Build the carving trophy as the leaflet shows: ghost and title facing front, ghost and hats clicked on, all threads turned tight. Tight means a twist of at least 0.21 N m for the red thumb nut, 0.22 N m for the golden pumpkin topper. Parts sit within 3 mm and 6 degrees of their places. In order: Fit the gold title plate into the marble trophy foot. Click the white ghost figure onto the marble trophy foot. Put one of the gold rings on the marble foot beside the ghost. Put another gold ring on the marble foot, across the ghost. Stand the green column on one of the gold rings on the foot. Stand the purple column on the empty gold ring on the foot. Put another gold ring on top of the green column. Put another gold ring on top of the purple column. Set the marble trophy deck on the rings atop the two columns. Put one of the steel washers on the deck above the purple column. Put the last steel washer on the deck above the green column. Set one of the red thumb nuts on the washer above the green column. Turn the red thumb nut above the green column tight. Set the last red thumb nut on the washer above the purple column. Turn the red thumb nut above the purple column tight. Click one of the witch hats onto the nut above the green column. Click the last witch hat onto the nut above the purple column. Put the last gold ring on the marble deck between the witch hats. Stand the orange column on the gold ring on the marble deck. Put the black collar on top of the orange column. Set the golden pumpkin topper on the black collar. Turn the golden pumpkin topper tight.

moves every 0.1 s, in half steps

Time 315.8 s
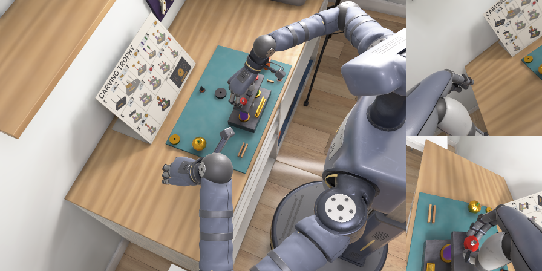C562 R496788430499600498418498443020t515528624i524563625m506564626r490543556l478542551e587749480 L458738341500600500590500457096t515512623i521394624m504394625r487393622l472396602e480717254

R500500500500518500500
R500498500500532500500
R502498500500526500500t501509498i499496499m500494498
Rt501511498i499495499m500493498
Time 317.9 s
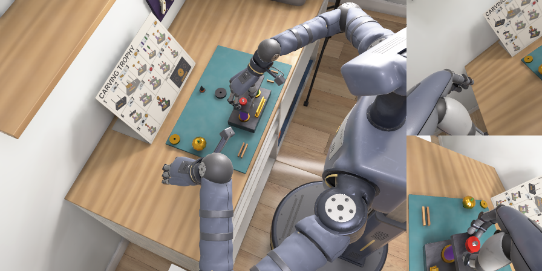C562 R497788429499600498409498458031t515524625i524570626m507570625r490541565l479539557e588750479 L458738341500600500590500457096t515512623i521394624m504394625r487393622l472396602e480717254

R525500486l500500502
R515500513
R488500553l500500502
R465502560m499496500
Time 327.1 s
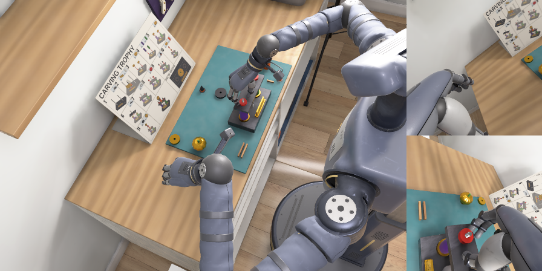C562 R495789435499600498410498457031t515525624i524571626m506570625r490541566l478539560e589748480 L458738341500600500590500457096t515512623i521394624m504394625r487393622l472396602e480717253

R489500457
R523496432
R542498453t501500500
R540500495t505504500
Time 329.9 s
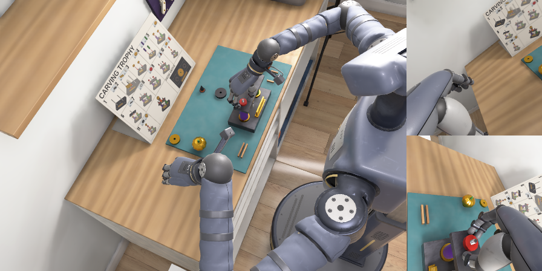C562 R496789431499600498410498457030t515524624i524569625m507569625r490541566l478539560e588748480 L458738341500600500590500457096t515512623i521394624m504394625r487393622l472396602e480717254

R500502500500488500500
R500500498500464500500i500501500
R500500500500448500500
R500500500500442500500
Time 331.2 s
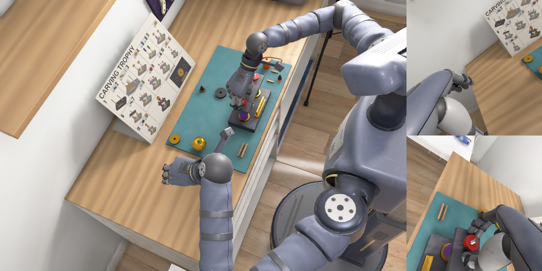C562 R496789431499600498436498423033t515523624i524571625m507571625r490541566l478539560e584747480 L458738341500600500590500457096t515512623i521394624m504394625r487393622l472396602e480717254

hold
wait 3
R500498500t500503500i500496500m500496500
Rt500511500i500488500m500488500
Ri500488500m500488500
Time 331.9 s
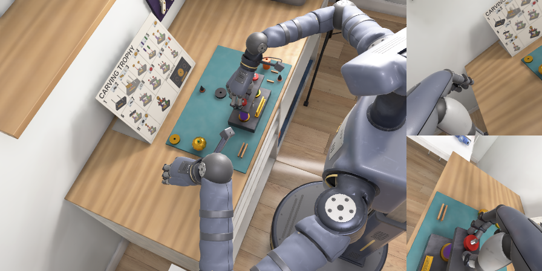C562 R496789430499600498436498423025t515526624i524567626m507567625r490541566l478539560e584747480 L458738341500600500590500457096t515512623i521394624m504394625r487393622l472396602e480717254

Rt500509500i500494500m500495500
Rt501507498i499496498m499497498l501500499
Rt502524491i497488495m499489494r500500497l501500497
Rt505538482i496480492m499482490
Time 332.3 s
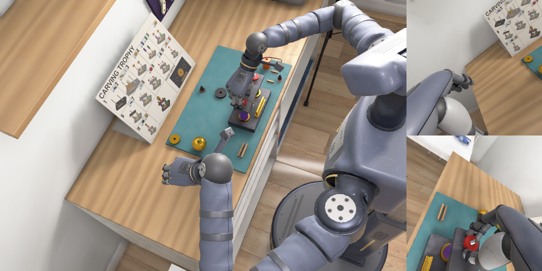C562 R496789430499600498436498423020t515529624i524564626m506564626r490541566l479539559e584747480 L458738341500600500590500457096t515512623i521394624m504394625r487393622l472396602e480717254

Rt506540479i496478491m499480489r500500497
R500500500500504500500t506541479i497476490m499478489r500500497l501500497
R500498500500522500500t506540479
R500498500500544500500r500500497
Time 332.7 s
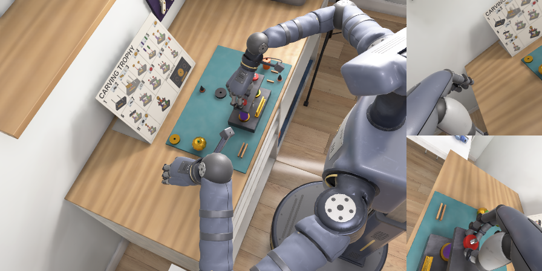C562 R496789431499600498431498428017t514531624i528563625m506562625r490540561l479539555e585747480 L458738341500600500590500457096t515512623i521394624m504394625r487393622l472396602e480717254

R500498498500554498500r500500497l500500498
R500498498500554498500t508539480i492479491m499479490l500500498
R500498500500554500500t511537481i492481492m499479490r500501497l500501498
R500498500498556500500t513535483i492483493m497480490
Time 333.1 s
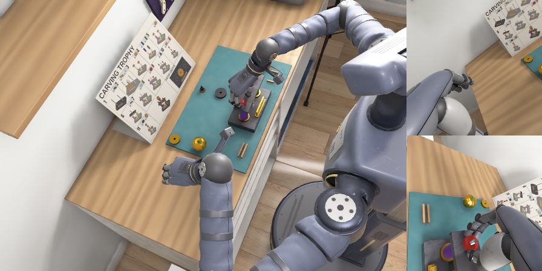C562 R496789431499600498408498460015t508532623i528560625m512563625r490540559l479539553e588748480 L458738341500600500590500457096t515512623i521394624m504394625r487393622l472396602e480717254

R502498500498556498500t515533485i493484493m493481491l500501499
R502500500500556498500t516531486i494485494r499501499l500501499
R500500502500556498500t516531487i496484494m497482492r499501499
R500498500500556500500t516533485i496482493l500501499e477526484
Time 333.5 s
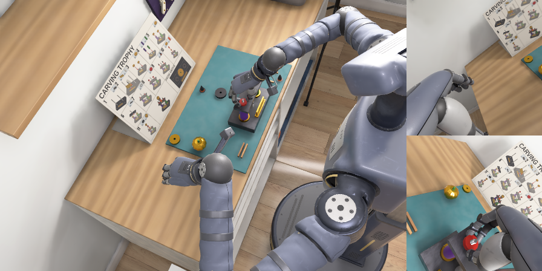C562 R496789431499600498400499499015t511531623i525563625m504560624r490542557l479541552e587753478 L458738341500600500590500457096t515512623i521394624m504394625r487393622l472396602e480717254

R500498498500556500500t515534484i496480492m501486493r500501499
R498498498498554498500
R498498498498534498500t515533485m500488494r500501499
hold
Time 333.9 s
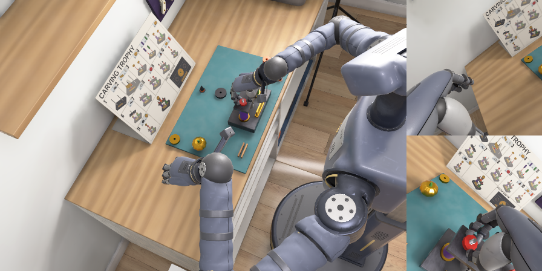C562 R496789431499600497406500533015t510531623i525563626m505559624r490542556l478541551e582759474 L458738341500600500590500457096t515512623i521394624m504394625r487393622l472396602e480717254

hold
R498498498502482500500t517533485
R498498498502464500500
R498498498500454500500
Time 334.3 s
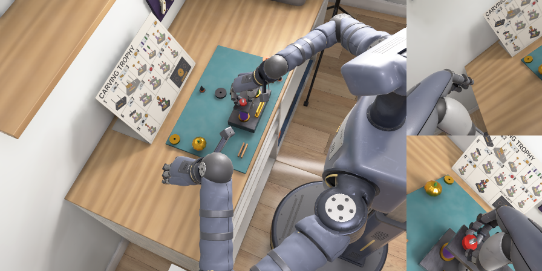C562 R496789431499600498402499521015t513531624i525563626m505559624r490543556l478541551e584757475 L458738341500600500590500457096t515512623i521394624m504394625r487393622l472396602e480717254

R498498498500456500500t512525490i496484494m501492496
R498498496500472502500t502509497i499494498m500498499
Rt496500500i501500500m500502501
Rt495499500i500501500m499504501
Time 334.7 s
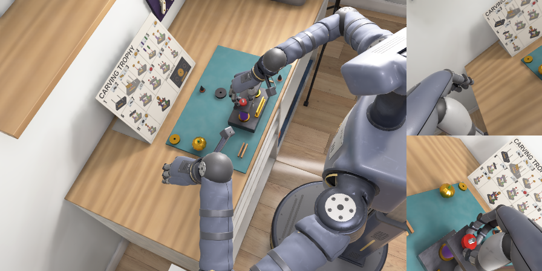C562 R496789431499600498400499500018t515529624i525565626m504558624r490543556l478541551e587753478 L458738341500600500590500457096t515512623i521394624m504394625r487393622l472396602e480717254

Rt496498500i500503500m500505500
Rt498497499i500504500m500505500
Rt501493500i499506500m501510500r500500503l500500503
Rt503494500m501508501r500499504l500499503
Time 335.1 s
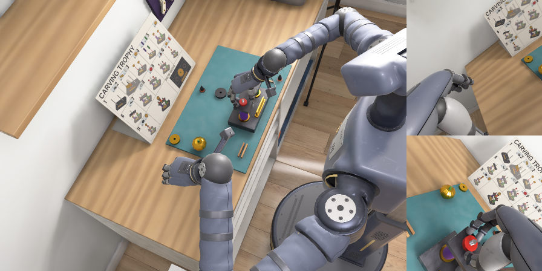C562 R496789431498600498400498500027t512525624i525569626m504565624r490543556l478541551e587753478 L458738341500600500590500457096t515512623i521394624m504394625r487393622l472396602e480717254

Rt503497501i499502500r500498507l501498506
Rt502500500m501501500r500499504l500499504
Rm501500500r500501503l500500503
Rr500500502l500500502
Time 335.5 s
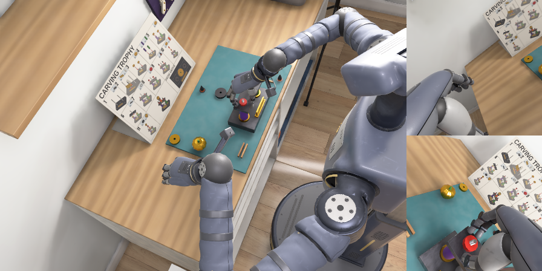C562 R496789431499600498400499500033t515522624i524571626m506570625r490542563l478540557e587753478 L458738341500600500590500457096t515512623i521394624m504394625r487393622l472396602e480717254

Rr500500502
hold
Rr500499501l500500501
R500500500500494500500r500499501
R502502498500458500500
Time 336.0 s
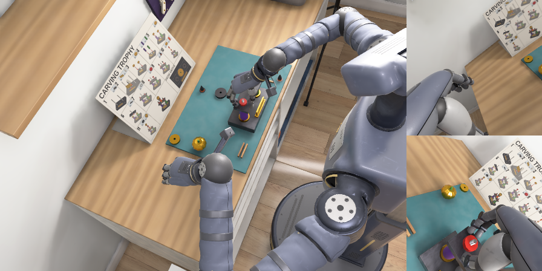C562 R496789430499600498400499495033t515522624i524571626m506571625r490541565l478540559e587753478 L458738341500600500590500457096t515512623i521394624m504394625r487393622l472396602e480717254

R502502498502426500500r500500501e508454523
R500498502500442502500r500500501l501499501
hold
hold
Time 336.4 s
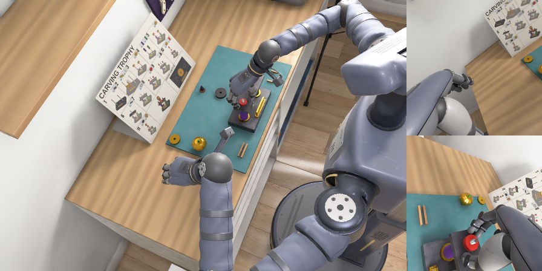C562 R496789431499600498407498463033t515522624i524571626m506571625r490540566l479539560e588747481 L458738341500600500590500457096t515512623i521394624m504394625r487393622l472396602e480717254

hold
hold
R500500500500498500500
hold
hold
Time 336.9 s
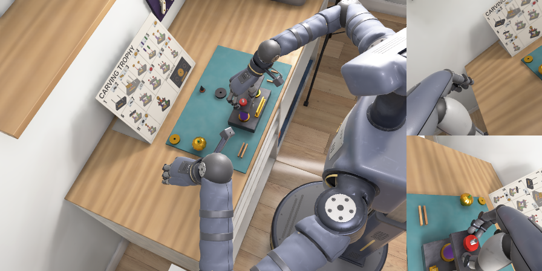C562 R496789430499600498407498462033t515522624i524571626m506571625r490540566l479539560e588747481 L458738341500600500590500457096t515512623i521394624m504394625r487393622l472396602e480717254

R500500498
Rt500507500i499491499m500493500
Rt500511500i499487499m500488500
Rt500511500i500493499
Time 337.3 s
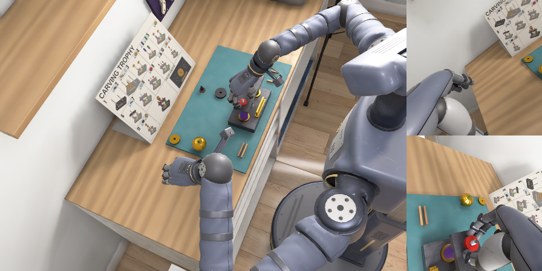C562 R496789430499600498407498462021t515528625i524564626m506564626r490540566l479539560e588747481 L458738341500600500590500457096t515512623i521394624m504394625r487393622l472396602e480717254

Rt500504500i500499500m500500499
Rt502514495i499494497m500494496r500500499l500500499
Rt504530488i497485495m499486493r500500497l500500497
Rt505540479i496478491m499479489l501500497
Rm499480490r500500497
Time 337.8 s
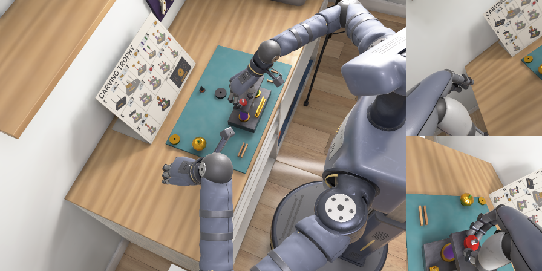C562 R496789430499600498407498462018t515531624i524563625m506564625r490540564l479539557e588747481 L458738341500600500590500457096t515512623i521394624m504394625r487393622l472396602e480717254

R500500500500510500500t505540480i497477491m499479490r500500497l501501497
R500498500500528500500t505539480
R498498502500544498500r500500497
R498498500500550498500m504483492r500500497l500500498
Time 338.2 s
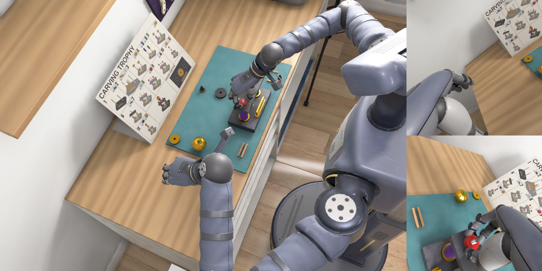C562 R497789430499600498402499479014t512532623i527561625m500560624r490540561l479540555e588749480 L458738341500600500590500457096t515512623i521394624m504394625r487393622l472396602e480717254

R498498500500550500500
R498498502500550500500t510539480m504482491r500501497l500500498
R500500502500550498500t512537481i493482492l500501498e475522486
R500500502500550498500t513535484m500481491
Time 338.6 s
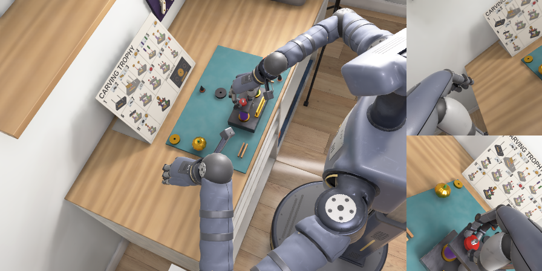C562 R496789430499600498401499516014t507532623i528559625m507564625r490541557l479540552e584754477 L458738341500600500590500457096t515512623i521394624m504394625r487393622l472396602e480717254

R500498502500540498500t515533485i492483493m498481491r499501499
R502498500500522498500t516532486i494483493m497483492l500501499
R502500500t518532486r499501499
R502500500500502500500t519532486r500502499
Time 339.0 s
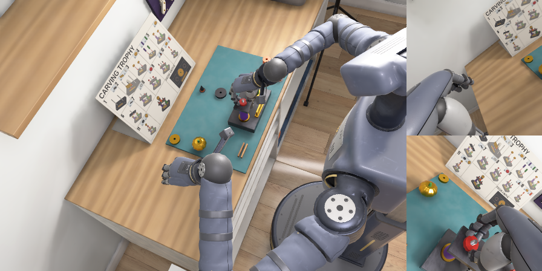C562 R496789430499600498406500534015t506532623i525561625m506562625r490542556l478541551e581757475 L458738341500600500590500457096t515512623i521394624m504394625r487393622l472396602e480717254

Rt519533485
Rt519533485i495481492m500485493
R500498498500492498500
R500498498500474500500t520533484i496480491
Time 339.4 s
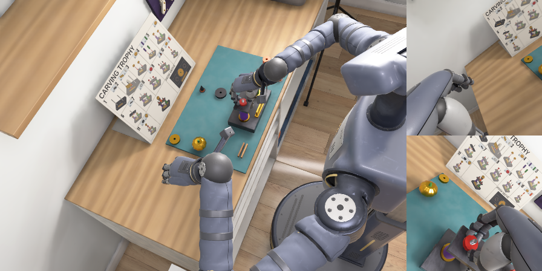C562 R496789431499600498405500531015t508532623i523563625m506561624r490543556l478542551e582756475 L458738341500600500590500457096t515512623i521394624m504394625r487393622l472396602e480717254

R502498498500460500500
R502498496500454500500t519535483i497478491
R500498494500462502500t509520493i496487496m500493497
R499498490500480502500t496502500i498498500m500502501
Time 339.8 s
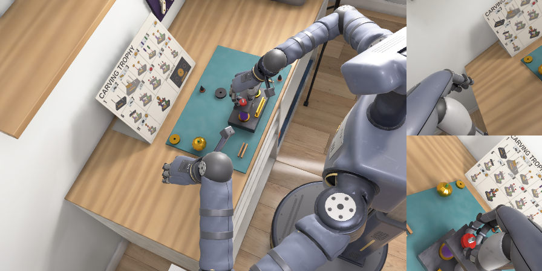C562 R496789432499600498400499503014t516531624i526565626m506557623r490543556l478542551e587751479 L458738341500600500590500457096t515512623i521394624m504394625r487393622l472396602e480717254

Rt494499500i498500500m500505502
Rt495498500i499501500m500506501
R501500492498498500500t497497499i499502499m500506500
Rt500492499i499506499m501510500r500499502l500499501
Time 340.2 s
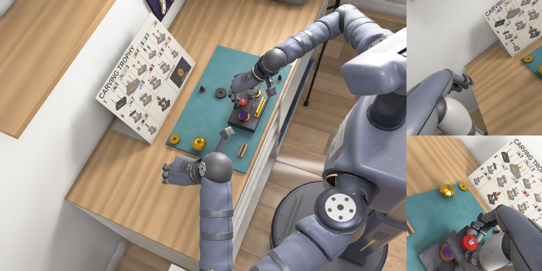C562 R496789431499600498400499500021t510528624i524566626m505563624r490543556l478542551e587751479 L458738341500600500590500457096t515512623i521394624m504394625r487393622l472396602e480717254

Rt503492500m501510500r500497503l500499504
Rt504495501i500503500m501507501r500498507l501498506
Rt503499501m500502501r500500505
Rt502501501r500500503l500500502
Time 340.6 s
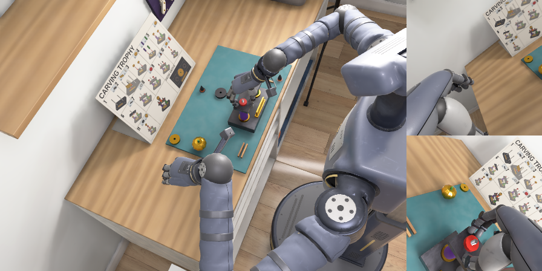C562 R496789430499600498400499499035t513521624i524571625m506572625r490541562l479539556e586751479 L458738341500600500590500457096t515512623i521394624m504394625r487393622l472396602e480717254

Rr500500502l500500502
Rt501501500r500500502
Rr500500502
Rr500500502l500500502
hold
R500500500500484500500r500499501l501500501
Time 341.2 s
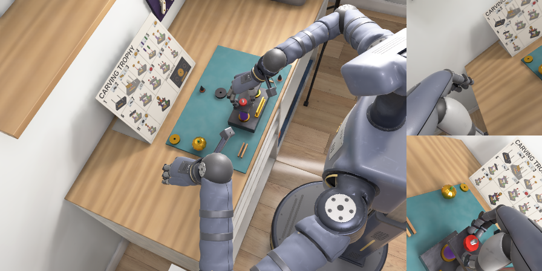C562 R496789430499600498400499498033t515523624i524571625m506571625r490541565l478539559e587751479 L458738341500600500590500457096t515512623i521394624m504394625r487393622l472396602e480717254

R500500500502452500500r500499501
R500500500502442502500
R500498500500466502500
hold
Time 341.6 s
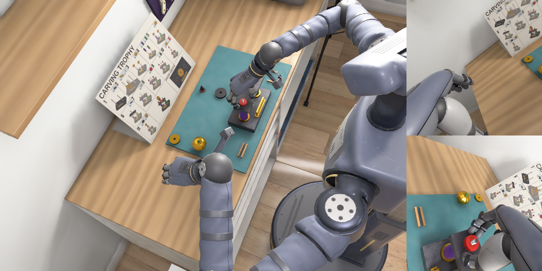C562 R496789430499600498405498469033t515523624i524571625m506571625r490540566l479539559e588747481 L458738341500600500590500457096t515512623i521394624m504394625r487393622l472396602e480717254

R500500500500498500500
R500500500
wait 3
Rt500507500i500493500m500493500
Rt500512500i500488500m500489500
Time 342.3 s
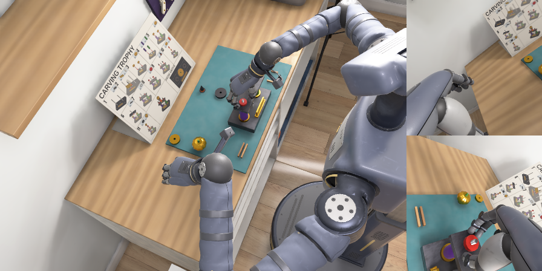C562 R496789430499600498405498469030t515524624i524569625m506570625r490540566l479539559e588747481 L458738341500600500590500457096t515512623i521394624m504394625r487393622l472396602e480717254

Rt500509500i500491500m500491500
Rt501510497i499496498m500497498r500500499l500500499
Rt503526489i498489495m500490494r500500497l500500497
Rt505540480i497482492m499483491
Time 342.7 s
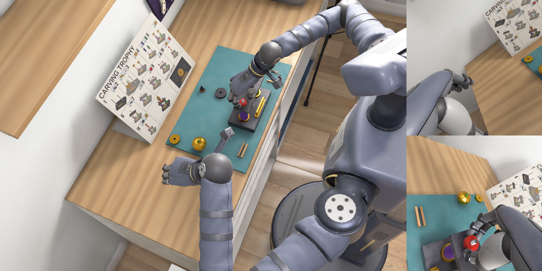C562 R496789430499600498405499469019t515530624i524565625m506564625r490540565l479539558e588747481 L458738341500600500590500457096t515512623i521394624m504394625r487393622l472396602e480717254

R500498500500508500500t506539480i497480492m499482491r500500497
R498498500500526500500t506540480i496478492m499480491r500500497l501500498
R498498500500540500500l501501498
R498498502498546500500r500500497l501501498
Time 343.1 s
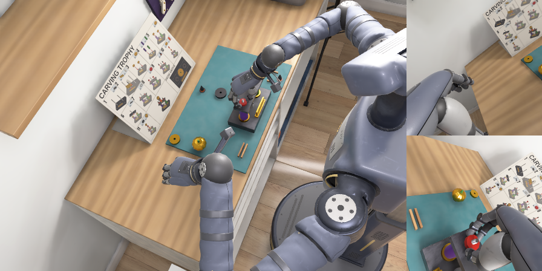C562 R497789430499600498401499484016t511532623i525563625m504563624r490540561l479540555e588749480 L458738341500600500590500457096t515512623i521394624m504394625r487393622l472396602e480717254

R498498502500546500500r500500497l500500498
R498498504500546498500t512539479l500500498e479518488
R498498504500546498500r500501497l500500498
R500498504500546500500
